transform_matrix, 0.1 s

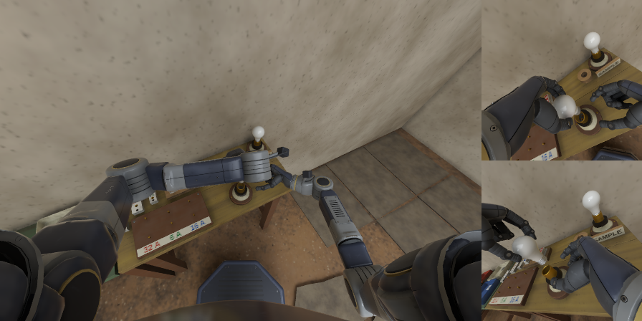R 451 -61 91, -24 92 -31, 97 25 0, 31, tips 15 15 125, 15 78 125, 6 44 74, -9 40 66, -21 39 60. L 448 0 170, 1 0 -100, -91 -42 -1, 48, tips 15 -14 124, 24 -77 125, 6 -77 125, -10 -43 56, -22 -42 51. Base. Head 0 55. Camera 105 -1 737, 56 0 -83, 0 -100 0
right matrix: -0.075 0.967 -0.242 0.451 0.305 0.253 0.918 -0.061 0.949 -0.005 -0.314 0.091; gripper: 0.031; thumb: 0.015 0.015 0.125; index: 0.015 0.078 0.125; middle: 0.006 0.044 0.074; ring: -0.009 0.040 0.066; little: -0.021 0.039 0.060
left matrix: 0.424 -0.906 0.007 0.448 -0.906 -0.424 0.001 0.000 0.002 -0.006 -1.000 0.170; gripper: 0.048; thumb: 0.015 -0.014 0.124; index: 0.024 -0.077 0.125; middle: 0.006 -0.077 0.125; ring: -0.010 -0.043 0.056; little: -0.022 -0.042 0.051
base: 0.000 0.000 0.000
head: 0.000 0.969

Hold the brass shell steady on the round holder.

right matrix: -0.075 0.968 -0.240 0.452 0.306 0.252 0.918 -0.061 0.949 -0.005 -0.315 0.092; thumb: 0.015 0.016 0.125; middle: 0.006 0.044 0.075; ring: -0.010 0.040 0.066; little: -0.021 0.038 0.060
left matrix: 0.456 -0.890 -0.003 0.435 -0.890 -0.456 0.002 -0.001 -0.003 0.002 -1.000 0.159; gripper: 0.034; thumb: 0.015 -0.026 0.122; index: 0.023 -0.071 0.125; middle: 0.006 -0.070 0.124; little: -0.021 -0.041 0.051
head: 0.002 0.967
